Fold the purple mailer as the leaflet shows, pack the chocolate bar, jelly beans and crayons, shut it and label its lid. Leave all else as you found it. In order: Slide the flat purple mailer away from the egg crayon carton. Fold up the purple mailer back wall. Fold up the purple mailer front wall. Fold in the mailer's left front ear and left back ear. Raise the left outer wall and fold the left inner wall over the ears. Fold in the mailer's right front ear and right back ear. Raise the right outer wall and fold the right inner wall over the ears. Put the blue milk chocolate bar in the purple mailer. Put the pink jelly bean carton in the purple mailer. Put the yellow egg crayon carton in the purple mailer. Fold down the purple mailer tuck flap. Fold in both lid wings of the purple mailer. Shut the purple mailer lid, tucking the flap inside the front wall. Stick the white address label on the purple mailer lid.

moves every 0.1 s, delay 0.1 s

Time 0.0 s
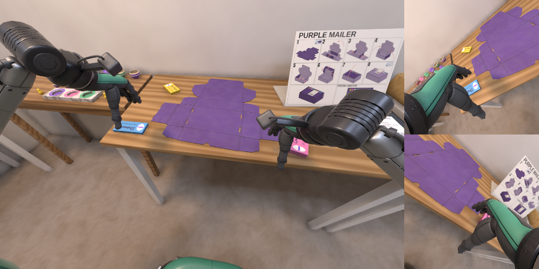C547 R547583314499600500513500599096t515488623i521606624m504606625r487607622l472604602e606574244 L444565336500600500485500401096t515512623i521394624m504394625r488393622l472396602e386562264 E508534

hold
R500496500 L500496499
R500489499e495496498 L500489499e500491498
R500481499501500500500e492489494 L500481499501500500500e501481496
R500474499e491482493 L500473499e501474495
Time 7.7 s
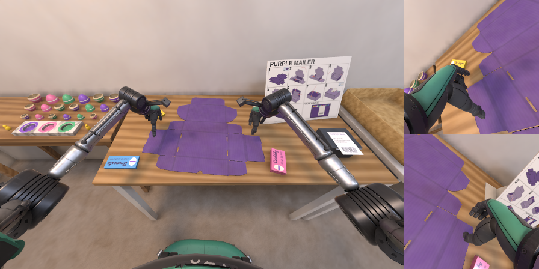C549 R553620365497599488515513598049t515517624i521580625m504582625r488583622l473582611e586582269 L448620370500599488497488401071t515512623i516394624m506457574r490460566l479461560e409579276 E503543

Rm500501500
R500507500 L500507499
R500521498 L501521499
R500530497 L501530498
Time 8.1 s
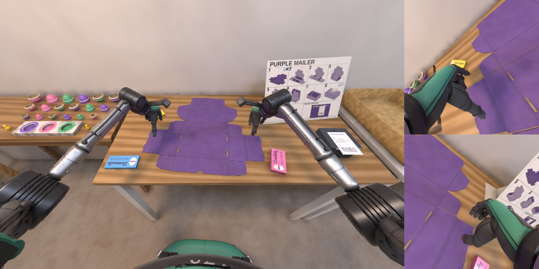C549 R554622365497599488515512598056t515511624i521582625m504582625r488583622l473582611e586583269 L448622370500599488496488401071t515512623i516394624m506457574r490460566l479461560e409580275 E503543

R500528498 L501527499
R500520499 L500520499
R500515499 L500515499
R500511499500500499500 L500510499
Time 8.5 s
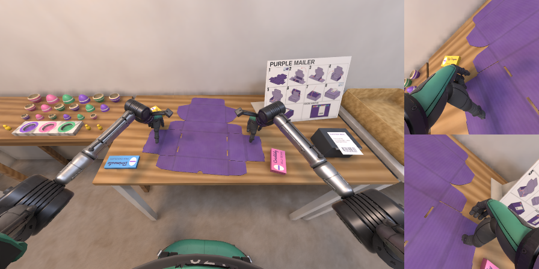C549 R553631364497599488515512598056t515511624i521582625m504582625r488583622l473582611e585585267 L449632369500599488496488401071t515512623i516394624m506457574r490460566l479461560e411582274 E503543

hold
hold
R500504500
hold
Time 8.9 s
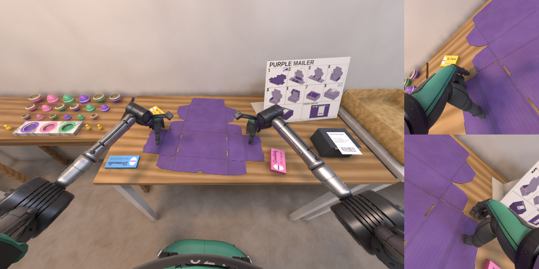C548 R553633365498599489515511598056t515511624i521582625m504582625r488583622l473582611e584586268 L449633370500600491496491401072t515512623i515394623m506457574r490460566l479461560e411583274 E503543

R500503498i500501501 L499505498
R500502495 L499501494
R499501487 L499499485
R498501476498499500500 L497498473497499500500i501503501
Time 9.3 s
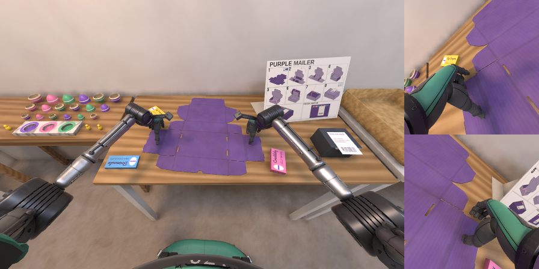C549 R553633363498599489515511598058t515511624i521585626m504583625r488583622l473582611e586586265 L449633368500600490496490401073t515512623i515392623m506457574r490460566l479461560e409583271 E503543

R497502467498498500500i500497500e517504479 L496499462498498500500e477500476
R496502464498498500500i500496500 L496500457499497500500i500504501
R496502467499498500500 L496500460
R496502472499498500500m500499500 L496500466499498500500
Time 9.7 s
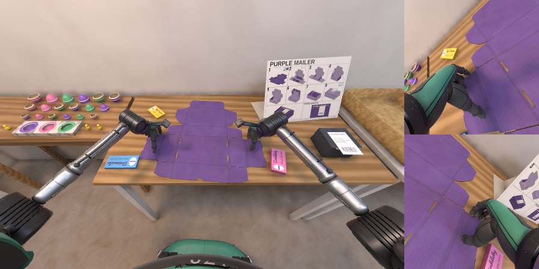C549 R552633353498599489513511599057t515511624i521584626m504583625r488583622l473582611e591587258 L448633355500599489499489401072t515512623i516394623m506457574r490460566l479461560e402584263 E503543

R493494477500497500500i500497500 L500493479499502500500i500502501
R484477479503496500500 L507477496499511500500
R473468476508494500500i500499499 L514470509499521500500i500500501
R462477466512491500500i500501500 L520479513499528500500i500499500
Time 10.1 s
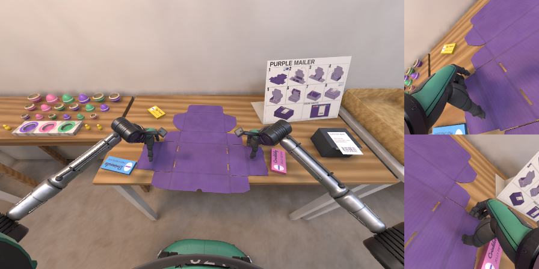C549 R548627342499600493508507599055t515511624i521580626m504582625r488583622l473582611e596588250 L449627347499599489490489401071t515512623i515396624m506457574r490460566l479461560e396581260 E503543

R454490456515489501500i500502500 L523493512499533500500i500499499
R451495452516489501500 L524497512500534500500
R451496452517488501500 L523497511501534500500
R452499452519487502500e503503464 L523498511500535500500i500499500
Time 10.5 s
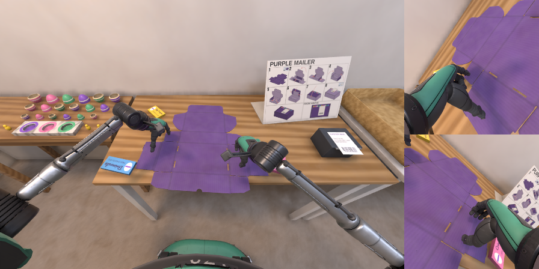C549 R529622325498599515494485599056t515511624i521582626m504582625r488583622l473582611e597592236 L458623352493599490447488416071t515512623i515395624m506457574r490460566l479461560e400579269 E503543

R453502452522485505500e505500460 L523498511500535500500
R454505452524482507500 L524498511500534499500
R458512454523482507500 L524499511500534499500
R463523460521484506500 L523497512501535500500
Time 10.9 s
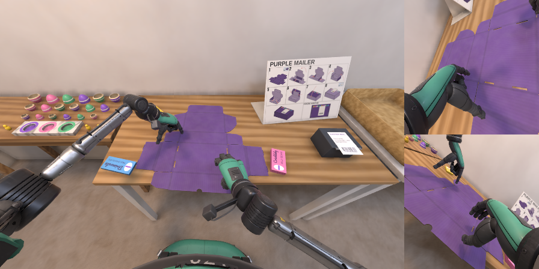C549 R512622309488591540477458588056t515511624i521582626m504582625r488583622l473582611e598591223 L466623356489599493417487446071t515512623i515395624m506457574r490460566l479461560e407577276 E503543

R472532470515488505500 L523498511501535500500
R485536483507492503500e490503485 L523498511501534500500
R495529495502497501500e494503497 L519498509500528500500
R500515501 L510499505500516500500
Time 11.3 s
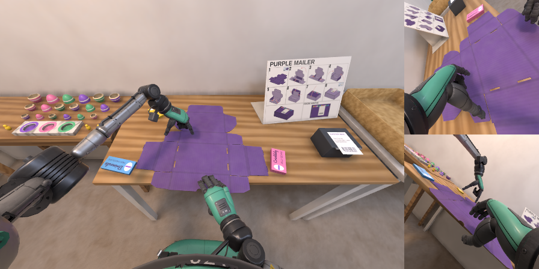C549 R500632296474579555467439572056t515511624i521582626m504582625r488583622l473582611e594592211 L476622361488599499401488492071t515512623i515395624m506457574r490460566l479461560e420573288 E503543

L503500501
L499500499
hold
hold
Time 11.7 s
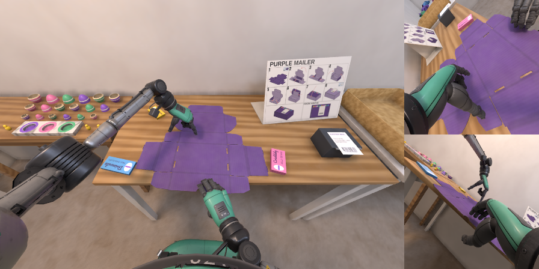C549 R499636296473579555466439571056t515511624i521582626m504582625r488583622l473582611e593593211 L478622362488599501401488507071t515512623i515395624m506457574r490460566l479461560e425571292 E503543

R501500500
R501500501
hold
hold
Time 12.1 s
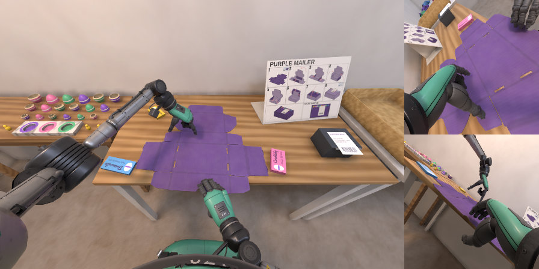C549 R500636296473579555466439571056t515511624i521582626m504582625r488583622l473582611e593593211 L478622362488599501401488506071t515512623i515395624m506457574r490460566l479461560e425571291 E503543

hold
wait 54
R501500511504504501500 L501511501
R503501522507508502500 L502522503
R503502524507509502500 L502525503500501500500
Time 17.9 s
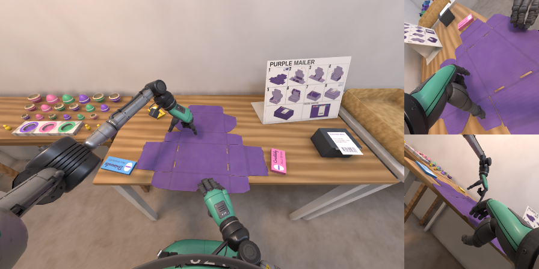C549 R500636298474578557468437571056t515511624i521582626m504582625r488583622l473582611e592594211 L478623362488599501401488506071t515512623i515395624m506457574r490460566l479461560e425571292 E503543

R502502519505507502500 L502518503
R501501514504505501500 L502513501
R501500511503504501500 L501510500
L501506500
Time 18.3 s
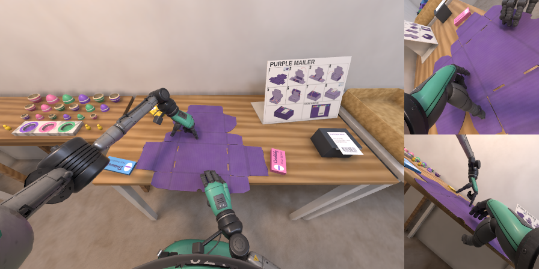C549 R501637307479572566477430568056t515511624i521582626m504582625r488583622l473582611e585598213 L479632363488599501401488507071t515512623i515395624m506457574r490460566l479461560e430572292 E503543

R500500502501501500500 L500505500
Li500499500
hold
R500499501
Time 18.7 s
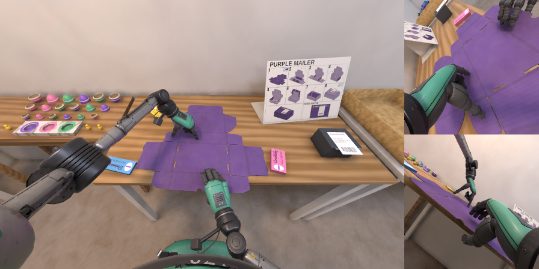C549 R501637309480571568479429568056t515511624i521582626m504582625r488583622l473582611e585598213 L479632364489599501401489507071t515512623i516395624m506457574r490460566l479461560e430572292 E503543

R500494501499501500500
R500487502496504499500
R501472505490511498500 Li499498499
R501458509485517497500e471510494
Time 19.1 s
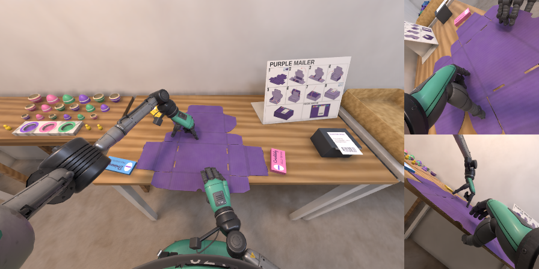C549 R501633309483574566481432571056t515511624i521582626m504582625r488583622l473582611e582599211 L479632364489599501401489507071t515512623i515395624m506457574r490460566l479461560e430572292 E503543

R502451513481519497500t500501500e460515506
R502451517480518498500e452517521 Li500497499
R502454523479512499500e460514544
R502455528479505500500t500502501e475507568
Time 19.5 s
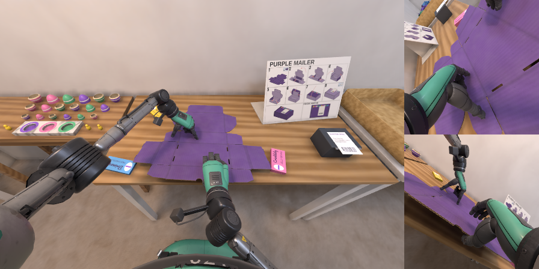C549 R503617314499587550498450587057t515510624i521582626m504582625r488583622l473582611e569603214 L479632364489599502401489507071t515512623i515396624m506457574r490460566l479461560e430572292 E503543

R502457533480500500500t500503501e484498584 Li500498499
R503461536481500500500e487488587
R503467537482500500500t501504500e490480580 Li501498499
R502473534485500500500e493475566
